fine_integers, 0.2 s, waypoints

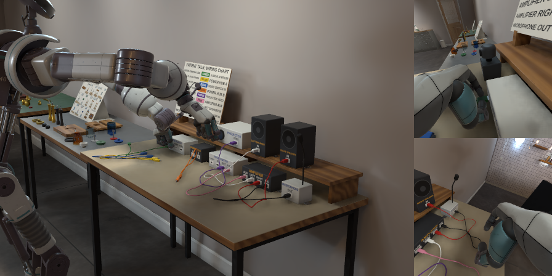R 578 -512 1038, 25 0 -97, -1 -100 0, 20, tips 24 30 133, 25 86 135, 9 54 93. L 790 148 821, 40 7 -91, 10 -99 -3, 3, tips 23 -40 133, 27 -72 135, 9 -56 78. Base. Camera -581 -2102 1571, 57 78 -26, 81 -59 0
57778,-51218,103782,31123,-136,4035,2020,2405,2978,13336,2525,8647,13526,884,5430,9256,79025,14774,82117,-30225,-1444,-6368,315,2342,-4032,13305,2689,-7193,13549,881,-5580,7832,0,0,0

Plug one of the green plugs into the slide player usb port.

57841,-51249,103714,31086,-252,4194,2012,2391,2972,13336,2524,8641,13530,886,5419,9194,79187,14657,82117,-29859,-1301,-6285,0,2943,-6615,11887,3288,-4692,11751,879,-5578,7842,-4,41,0
